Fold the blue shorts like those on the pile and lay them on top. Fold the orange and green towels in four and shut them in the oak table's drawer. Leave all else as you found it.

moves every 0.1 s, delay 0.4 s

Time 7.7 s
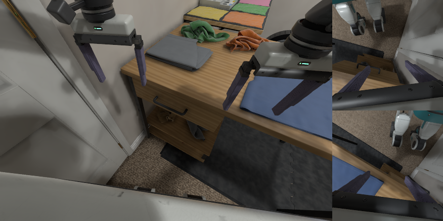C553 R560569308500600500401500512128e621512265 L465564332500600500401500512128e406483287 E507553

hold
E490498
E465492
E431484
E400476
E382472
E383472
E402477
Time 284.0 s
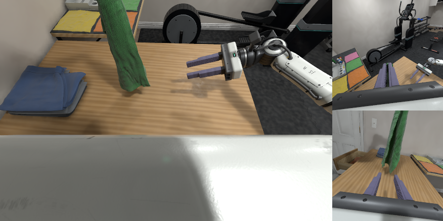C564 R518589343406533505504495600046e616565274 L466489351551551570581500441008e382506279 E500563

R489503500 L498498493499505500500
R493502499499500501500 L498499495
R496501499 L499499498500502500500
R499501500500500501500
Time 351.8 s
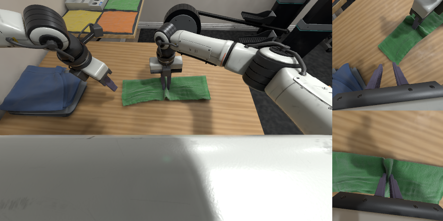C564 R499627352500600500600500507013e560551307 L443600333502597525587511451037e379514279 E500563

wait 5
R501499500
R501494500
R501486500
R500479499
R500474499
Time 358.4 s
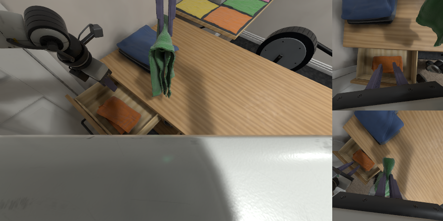C564 R500550339500600499600500501011e564500305 L442600333502597524587511452037e379515279 E500563

B500500575
B500500570
L501499500 B500500564
R501499500 B500500557
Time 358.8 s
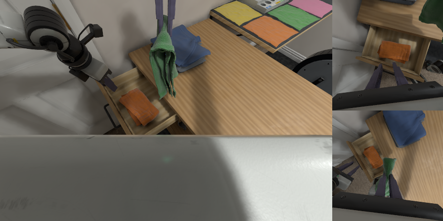C564 R499550339500600500600500501011e561500307 L442600333502597524587510452037e377515275 E500563

B500500549
B500500539
L501500501 B500500529
R501500500 B500500519
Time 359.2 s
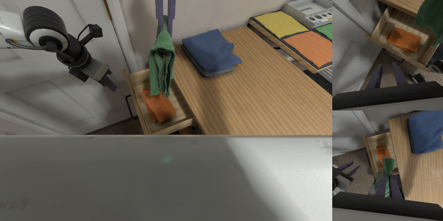C564 R499550339500600500600500501011e564500305 L442600333502597524587510452037e379515278 E500563

hold
R501500500 L501500500
hold
hold
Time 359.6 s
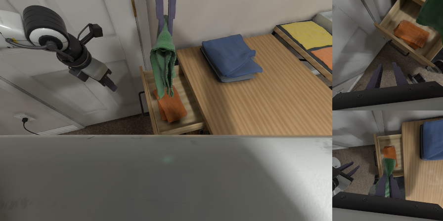C564 R500550339500600500600500501011e564500305 L442600333502597524587510452037e379515279 E500563

hold
hold
hold
hold
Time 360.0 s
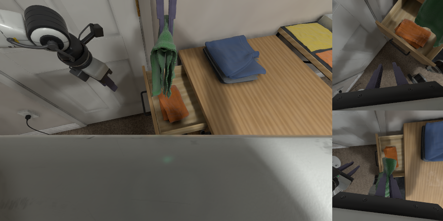C564 R500550339500600500600500501011e564500305 L443600333502597524587511452037e379515279 E500563

hold
hold
hold
hold
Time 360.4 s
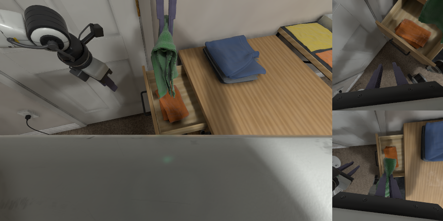C564 R500550339500600500600500501011e565500305 L443600333502597524587511452037e380515279 E500563

hold
hold
hold
hold
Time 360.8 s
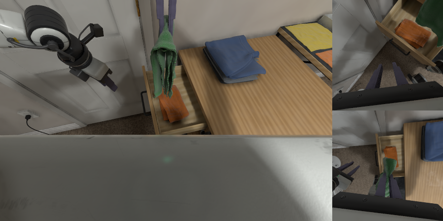C564 R500550339500600500600500501011e565500305 L443600333502597524587511452037e380515279 E500563

hold
hold
hold
hold
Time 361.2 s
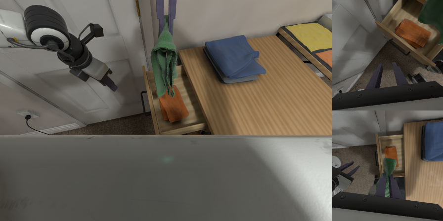C564 R500550339500600500600500501011e565500305 L443600333502597524587511452037e380515279 E500563

hold
hold
hold
hold
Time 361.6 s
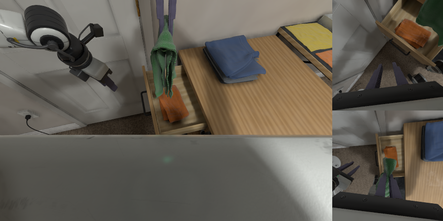C564 R500550339500600500600500501011e565500305 L443600333502597524587511452037e380515279 E500563

hold
hold
hold
hold
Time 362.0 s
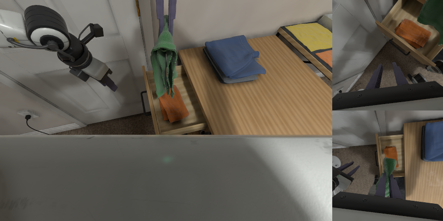C564 R500550339500600500600500501011e565500305 L443600333502597524587511452037e380515279 E500563

hold
hold
hold
hold
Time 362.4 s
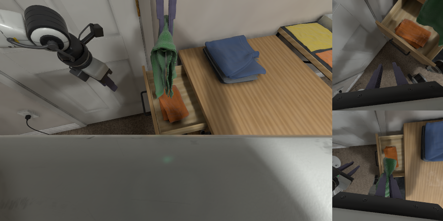C564 R500550339500600500600500501011e565500305 L443600333502597524587511452037e380515279 E500563

hold
hold
R501500502500502500500 L501500500500499499500
R501500504501504501500 L501500500499498498500
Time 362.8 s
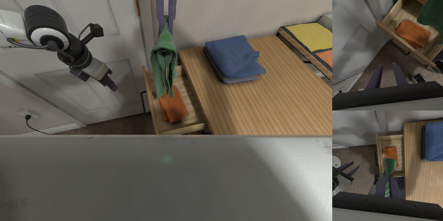C564 R500550339500600500600500501011e565500305 L443600333502597524587511452037e380515279 E500563

R501500506502507502500 L501500500498498497500
R501501507502510502500 L502500501498497496500
R502501508502512503500 L503500501498496495500
R502501510502513503500 L503500501498496495500
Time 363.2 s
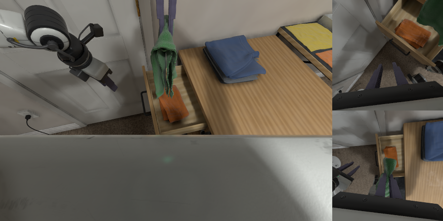C564 R500550339500600500600500500011e565500305 L443600333502597524588510453037e380515279 E500563

R502502511503514503500 L503500501497495495500
R502502511503514503500 L502500501497495495500
R502502510503514503500 L503500500497496494500
R502502510502514503500 L503500500498496494500
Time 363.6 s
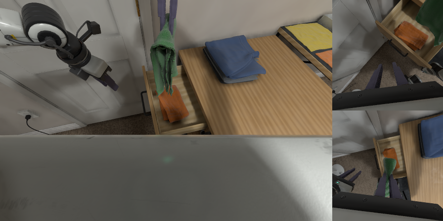C564 R500551342497600503599504486011e567500305 L444600333507597522590504457037e379516278 E500563

R502503511502514503500 L503500500498495495500
R502503512503514503500 L503500500497495495500
R502503512503514503500 L503500501498496495500
R503502511502514504500 L502500501498496495500
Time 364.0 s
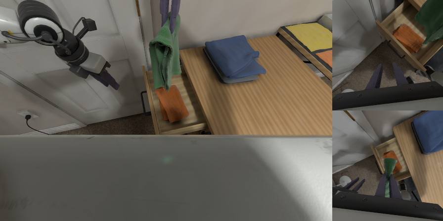C564 R501552347493599509593509464011e569501305 L445600334514597518593493464037e377517277 E500563

R503503511502514504500 L502501500499495496500
R504504511503514504500 L503501500499495496500
R503504511503514504500 L503500500499495496500
R503504511502513504500 L503500501499495495500
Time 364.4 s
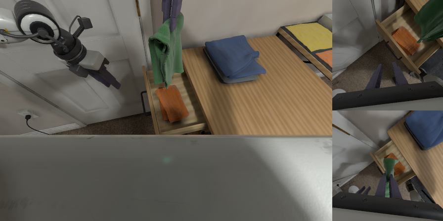C564 R502553352492599513585514448011e571501305 L446600334520597516594486470037e377518276 E500563

R504505512502513504500 L503501501499495495500
R504505513502514504500 L502501501499496496497
R502506512502514504500 L503501500499496496497
R501507513503513504500 L503501500499495495497
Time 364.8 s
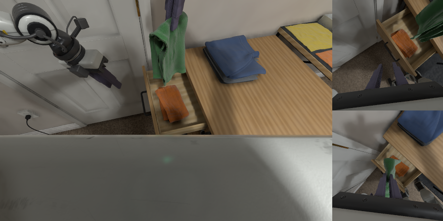C564 R503555357489598519571521433011e574502304 L447600334524596516595480477037e376519275 E500563

R500508513503513504500 L503500501499495495500
R499508514503513504500 L503500501499495496500
R498509515503512503500 L504501501499493495500
R497511516503509503500 L504501501499490494500
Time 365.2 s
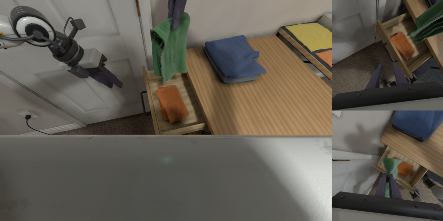C564 R505557362488596524555527421011e575504305 L448601334530594516595473484037e374521273 E500563

R496515518504508502500 L504501501499489493500
R495518520504507501500 L504501501500488493500
R495520520504507501500 L504502501500488493500
R495522520504507502500 L504502501499488493500
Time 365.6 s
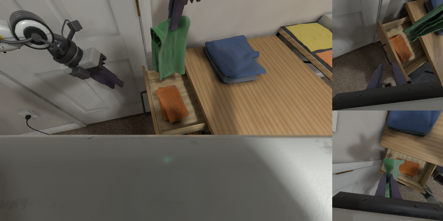C564 R505561368488594530538533413011e574505305 L450601335535592518594466493034e373522272 E500563

R496523520504506502500 L504501501500490493500e498500495
R496524518504505501500 L504501501500492493500e497500494
R496525516503503501500 L503501501501495494500
R496527515502501501500 L502502500501499494497
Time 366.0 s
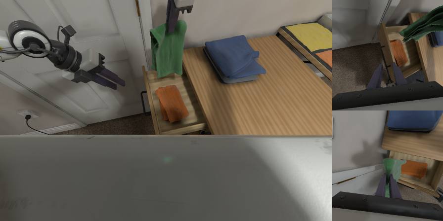C564 R503569376489593536528538412011e570510307 L452602335541588524589456510034e371524268 E500563

R497527514502500501500 L502501501501500494500
R497526512 L502501502501500495500
R498523510502500500500 L502501501501500496500
R498519508 L501500501501500496500
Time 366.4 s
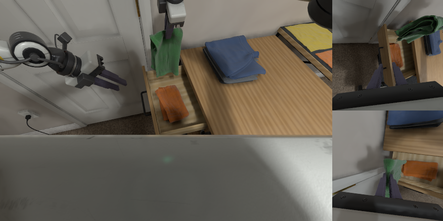C564 R501579384490591541521542412011e566516309 L453602336546584529583447520034e370525266 E500563

R499514505 L501500500
R499509503501501501500 L501500500501500498500
R500505502
R500501501501500500500
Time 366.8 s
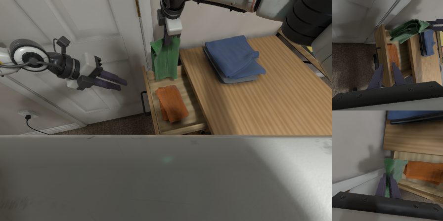C564 R499592390490590543521544413011e561524310 L454603336553579530578440519031e369527263 E500563

hold
hold
R500500500
hold
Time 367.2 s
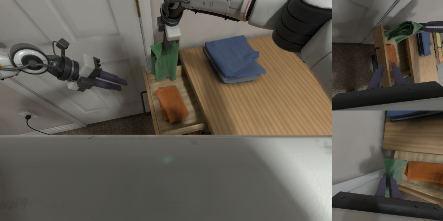C564 R499596391489589544520545413011e560526310 L454603336555577531576438519031e368528263 E500563

hold
hold
hold
hold
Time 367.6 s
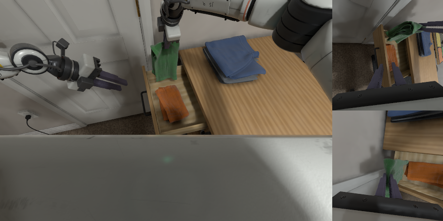C564 R499595391490589544521545413011e560526310 L454603336555577531576438519031e368528263 E500563

hold
hold
hold
hold
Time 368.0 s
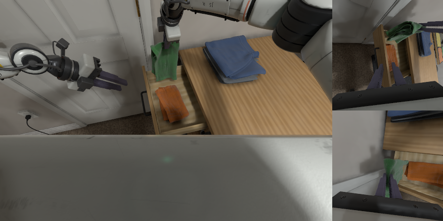C564 R499596391490589544521545413011e560526310 L454603336555577531576438519031e368528263 E500563

hold
hold
hold
hold
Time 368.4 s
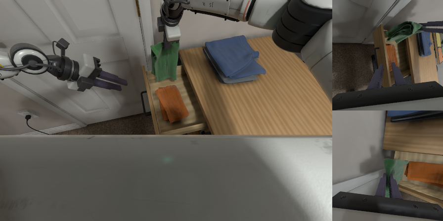C564 R499596391490589544521545413011e560526310 L454603336555577531576438519031e368528263 E500563

hold
hold
hold
R499503500
R499507499
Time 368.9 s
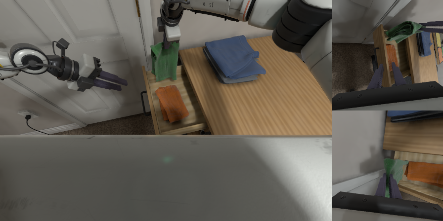C564 R499596391490589544521545413011e560526310 L454603336555577531576438519031e368528263 E500563

R500512498500499500500
R500515496
R500518494501499501500
R500520493501498501500
R502519491
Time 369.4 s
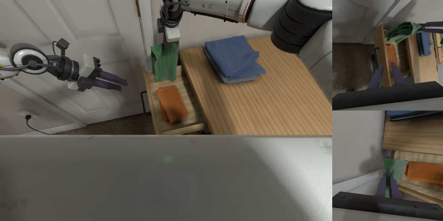C564 R499597391490589544521545413011e560527310 L454603336555577531576438519031e368528263 E500563

R502517489500498500500
R503514486
R505512483500499500500
R505510481500499500500e514497499
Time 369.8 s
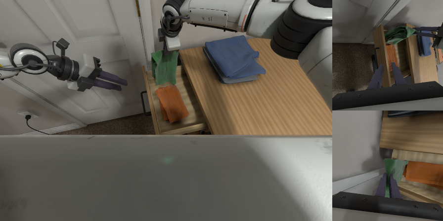C564 R499605389488589544523546414011e562530310 L454603336555577531576438519031e368528263 E500563

R505509481500499500500e512495499
R505507481500499500500e512497499
R505508481500498500500
R506510481
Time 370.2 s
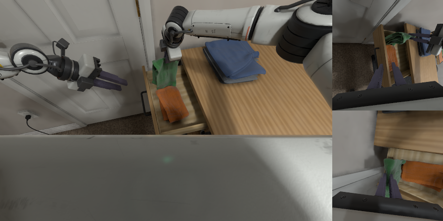C564 R501612382487589544525546414011e569531310 L454603336555577531576438519031e368528263 E500563

R505510482
R505511482
R505511483
R505512483
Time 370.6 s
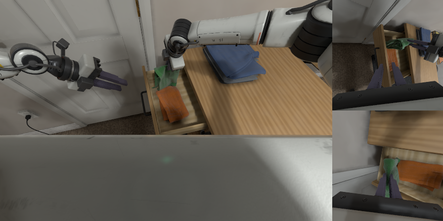C564 R503615373486589544526546415011e575530309 L454603336555577531576438519031e368528263 E500563

R504513483
R504513484
R504513484500499500500
R504513483
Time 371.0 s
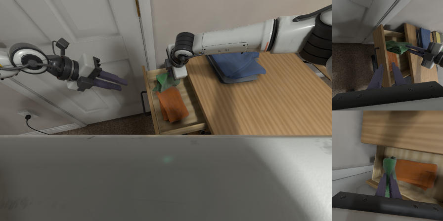C564 R505619367487589543526546415011e578532308 L454603336555577531576438519031e368528263 E500563

R505513484e509515496
R505514484e511522494
R504514485e511523493
R504513485e510524492
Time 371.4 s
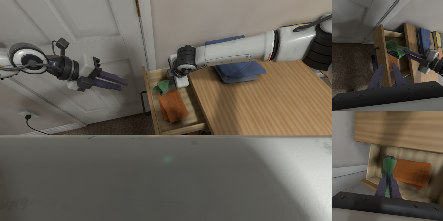C564 R507625359486589543527545415011e581534308 L454603336555577531576438519031e368528263 E500563

R505514484e510524491
R505514484e509524490
R504514485e509523489
R504515486e507523489
